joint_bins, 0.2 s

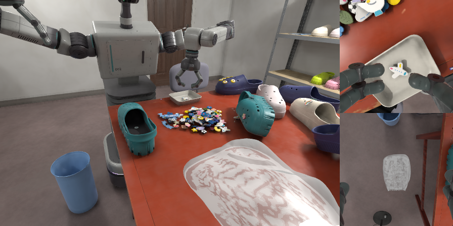R joints 163 64 -114 86 -68 116 113, 528 -389 335, 0 0 -100, 0 100 0, 126, tips 0 -75 146, 12 74 147, -12 74 147. L joints 140 66 -115 123 -75 84 -66, 461 222 91, -1 -5 -100, -50 -87 5, 28, tips 0 23 129, 12 -22 130, -12 -22 130. Torso joints 105. Camera 1209 -194 401, -81 34 -48, 38 92 1

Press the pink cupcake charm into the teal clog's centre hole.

128 128 128 128 128 128 128 255 128 128 128 128 128 128 128 128 128 115 101 136 93 135 124 75 54 128 128 129 128 128 129 128 129 129 128
